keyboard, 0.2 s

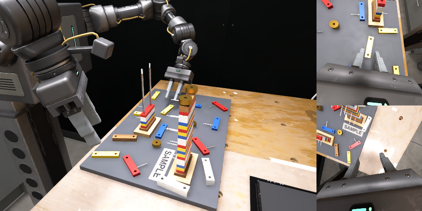R -124 218 314, 29 95 7, 24 0 -97, 60. L 54 371 759, -33 78 -54, -85 1 53, 29. Base. Camera 436, 0 48 88, 100 1 0

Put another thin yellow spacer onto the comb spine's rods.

-
